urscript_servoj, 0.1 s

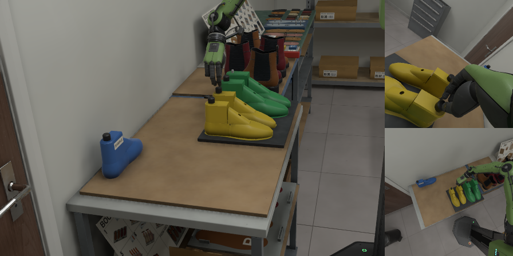R joints -54 104 78 36 72, 406 -507 184, 0 0 -100, 77 64 0, 6, tips 14 36 124, 23 57 125, 6 57 126, -10 40 66. Torso joints 865. Base. Camera 1344 859 746, -47 -78 -41, -84 54 -7
servoj([-0.9363, 1.8236, 1.3574, 0.6200, 1.2576])
rq_move(240)
set_thumb([0.014, 0.036, 0.124])
set_index([0.023, 0.057, 0.125])
set_middle([0.006, 0.057, 0.126])
set_ring([-0.010, 0.040, 0.066])
set_torso([0.865])
set_base([0.000, 0.000, 0.0000])

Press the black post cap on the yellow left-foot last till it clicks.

servoj([-0.9352, 1.8222, 1.3589, 0.6185, 1.2567])
rq_move(239)
set_thumb([0.015, 0.036, 0.124])
set_index([0.023, 0.057, 0.126])
set_middle([0.006, 0.058, 0.126])
set_ring([-0.010, 0.040, 0.067])
set_torso([0.859])
set_base([0.000, 0.000, -0.0005])
